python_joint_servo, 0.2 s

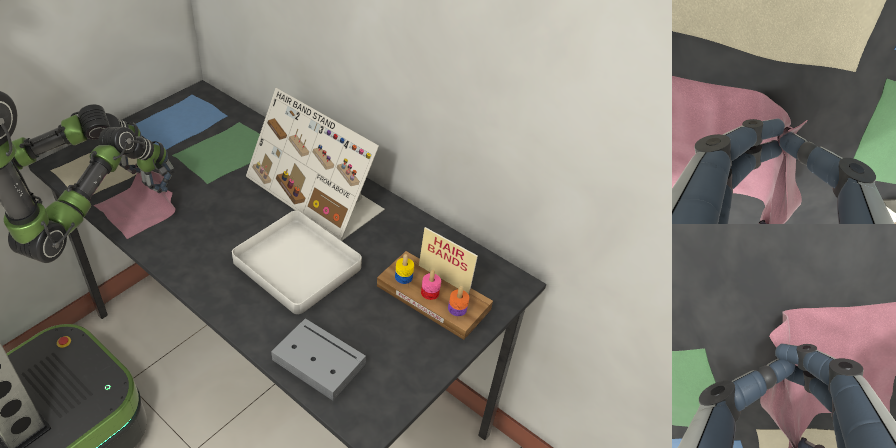R joints -20 -2 108 -21 -64 -153, 521 -108 871, 12 -1 -99, -99 10 -12, 0, tips 0 1 138, 12 1 143, -12 6 145. L joints -29 3 102 -24 -65 -147, 529 30 866, 11 0 -99, 99 3 11, 0, tips 0 5 140, 12 -8 144, -12 -8 144. Torso joints 658. Base. Camera -278 -1570 2214, 53 50 -69, 69 -73 0
right.servo_j([-0.343, -0.033, 1.891, -0.358, -1.117, -2.663])
right.gripper.move(0.000)
right.move_thumb(0.000, 0.001, 0.138)
right.move_index(0.012, 0.001, 0.143)
right.move_middle(-0.012, 0.006, 0.145)
left.servo_j([-0.502, 0.060, 1.775, -0.416, -1.130, -2.574])
left.gripper.move(0.000)
left.move_thumb(0.000, 0.005, 0.140)
left.move_index(0.012, -0.008, 0.144)
left.move_middle(-0.012, -0.008, 0.144)
torso.move(0.658)
base.move(0.000, 0.000, 0.000)

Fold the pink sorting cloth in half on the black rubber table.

right.servo_j([-0.424, -0.142, 1.967, -0.487, -1.053, -2.534])
right.move_thumb(0.000, 0.022, 0.123)
right.move_index(0.012, -0.018, 0.132)
right.move_middle(-0.012, -0.018, 0.130)
left.servo_j([-0.532, -0.055, 1.860, -0.491, -1.032, -2.520])
left.move_thumb(0.000, -0.019, 0.124)
left.move_index(0.012, 0.013, 0.132)
left.move_middle(-0.012, 0.014, 0.132)
